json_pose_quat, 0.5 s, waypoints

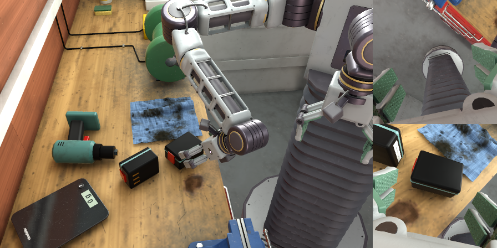R 446 -365 87, -21 -66 -72, -95 31 0, 112. L 507 -39 329, 0 0 -100, 0 -100 0, 112. Camera 1053 -66 807, -64 -36 -67, -49 87 0
{"right": {"position": [0.446, -0.365, 0.087], "rotation": [0.301, 0.545, -0.751, 0.220], "gripper": 0.112}, "left": {"position": [0.507, -0.039, 0.329], "rotation": [0.001, -1.000, 0.000, 0.001], "gripper": 0.112}}

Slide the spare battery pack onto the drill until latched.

{"right": {"position": [0.442, -0.360, 0.086], "rotation": [0.307, 0.544, -0.749, 0.220]}}
